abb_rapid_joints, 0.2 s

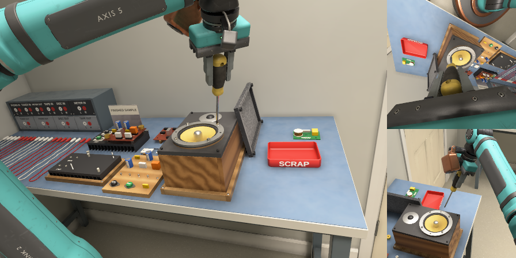R joints 58 -21 101 23 100 -90, 325 -254 329, 32 21 -92, -60 80 -3, 32. Camera -232 -413 476, 84 36 -42, 33 -93 -15
MoveAbsJ [57.5,-21.4,100.7,23.2,100.0,-90.2], vmax, fine, tool0;
g_MoveTo 32.2;

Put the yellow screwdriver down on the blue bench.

MoveAbsJ [67.1,-19.5,103.5,33.8,97.6,-67.1], vmax, fine, tool0;
g_MoveTo 22.6;
